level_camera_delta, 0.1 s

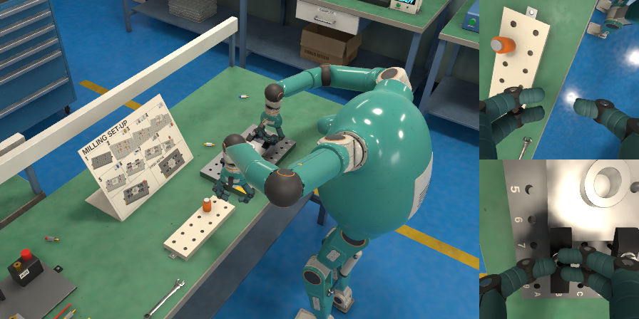R 135 1237 1523, -2 100 1, -85 -2 52, 3, tips 0 -12 129, 12 7 129, -12 9 131. L -7 1148 1101, -1 100 0, 96 1 -30, 30, tips 0 24 130, 12 -23 131, -12 -23 131. Base. Camera 1311, 1 66 75, 100 -1 0

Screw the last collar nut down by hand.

R500503499500517500498t500505498i500497498m500494497 L500500500500500500499t500500500i500499500m500500501 B500500500
